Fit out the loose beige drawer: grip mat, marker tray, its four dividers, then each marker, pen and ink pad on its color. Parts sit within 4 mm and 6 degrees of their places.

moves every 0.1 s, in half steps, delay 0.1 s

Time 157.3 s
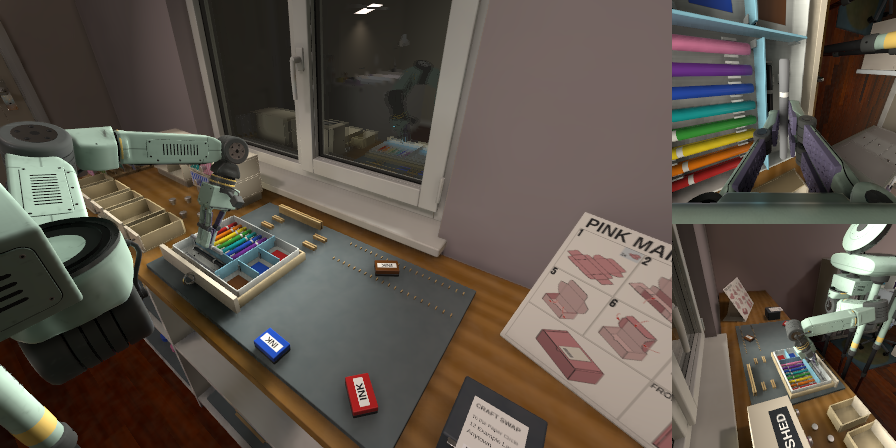C533 R416624415469586458448448432010e372553379

R500500500
hold
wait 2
R495514494
R487530487501500502500
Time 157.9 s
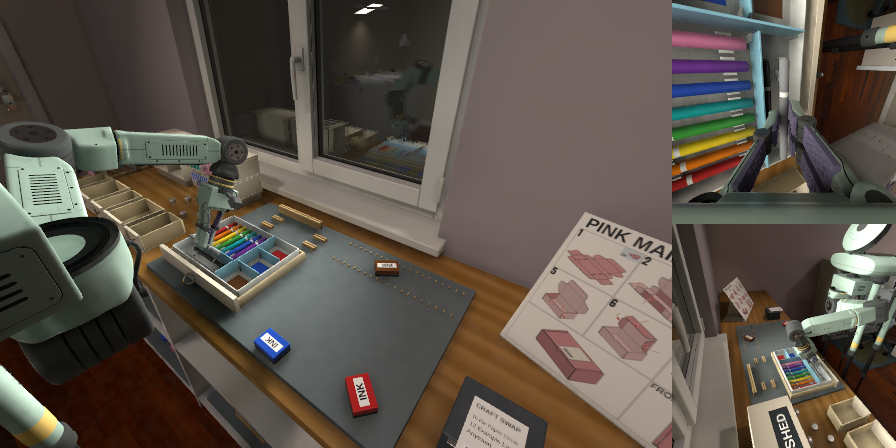C533 R416624415469586459448449432010e372553378

R484538482
R485534484
R489528486
R493520491
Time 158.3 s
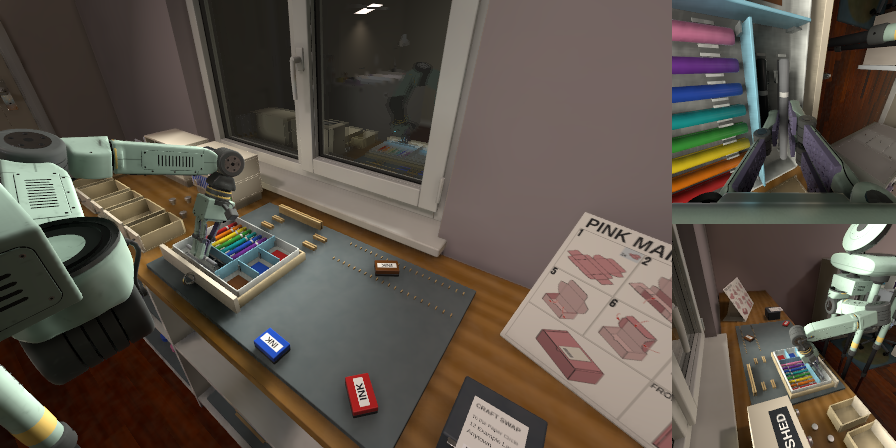C533 R413632411468586459448448432010e368556377

R495514494
R498508497
hold
R500500500500500500503
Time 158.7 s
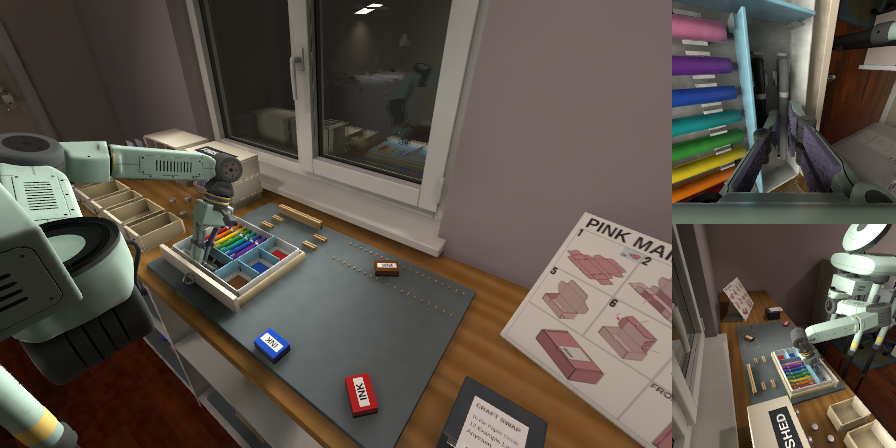C533 R412634410468586460448448432010e368557376

hold
hold
hold
hold
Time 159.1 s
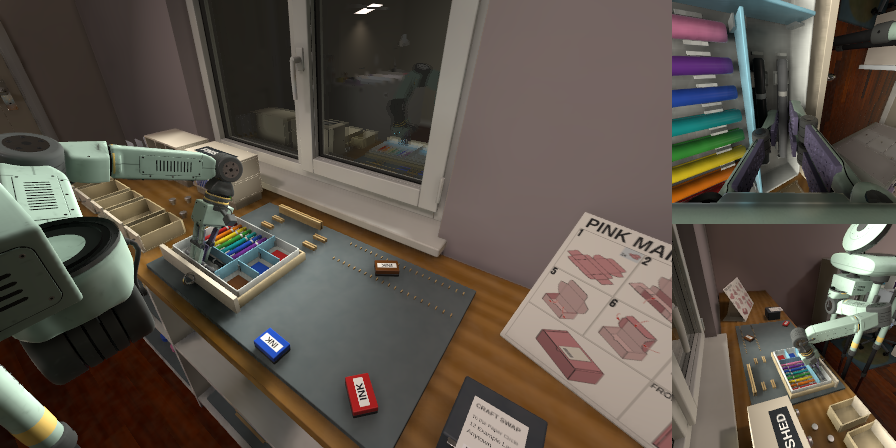C533 R412634411468586460448449432013e368557376

hold
hold
R504490505
R507478509
R512468516
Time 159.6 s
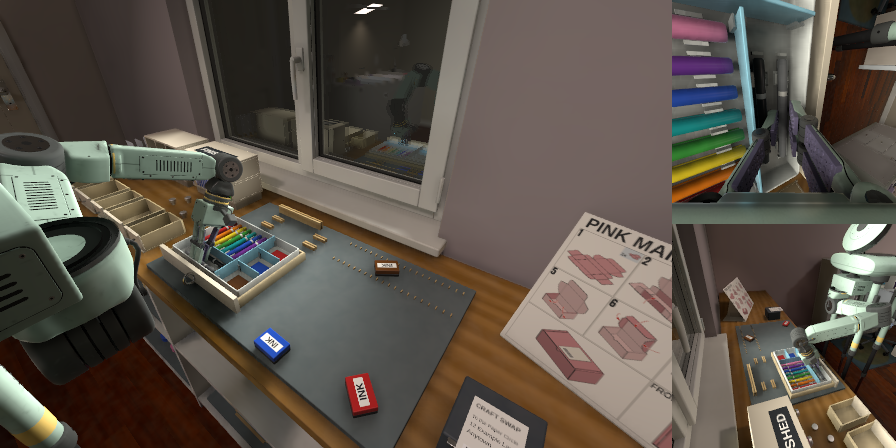C533 R412633411468586460448448432014e368556376

R516460518
R529454511
R543454500502504499540
R564460478505522494540
